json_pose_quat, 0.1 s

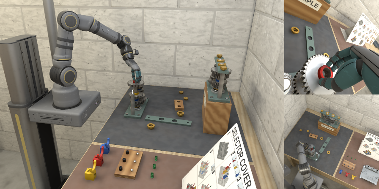R 393 162 1012, 0 0 -100, 67 -74 0, 26, tips 14 19 104, 20 59 105, 5 57 105. Base. Camera 669 -1031 1478, -18 89 -41, 98 20 0
{"arm": {"position": [0.393, 0.162, 1.012], "rotation": [0.001, 0.934, 0.358, 0.001], "gripper": 0.026, "thumb": [0.014, 0.019, 0.104], "index": [0.020, 0.059, 0.105], "middle": [0.005, 0.057, 0.105]}, "base": [0.000, 0.000, 0.000]}

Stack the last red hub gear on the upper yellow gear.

{"arm": {"position": [0.393, 0.162, 1.014], "rotation": [0.001, 0.934, 0.357, 0.001], "gripper": 0.011, "thumb": [0.018, 0.055, 0.088], "index": [0.017, 0.040, 0.098], "middle": [0.005, 0.040, 0.098]}}
